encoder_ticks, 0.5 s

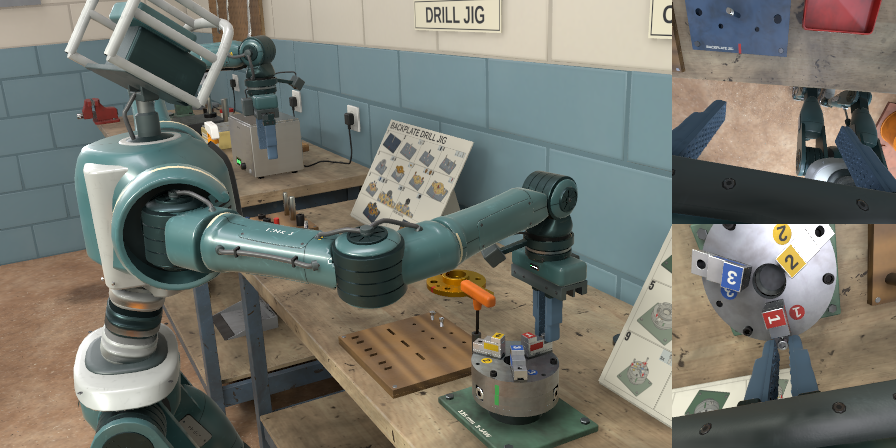R joints 86 49 -80 69 -95 95 11, 558 -364 129, 1 0 -100, -17 99 0, 12. L joints 16 123 14 127 -47 93 -143, 269 318 312, 0 0 -100, 0 -100 0, 110. Torso joints 395. Base. Camera 48 -1234 628, 22 93 -31, 97 -25 -7
3030,2603,1135,2837,971,3130,2168,12,2227,3443,2202,3490,1518,3106,425,110,395,0,0,2048

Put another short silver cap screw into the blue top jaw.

3040,2602,1138,2838,973,3143,2168,19,2228,3442,2201,3490,1518,3106,425,110,395,0,0,2048
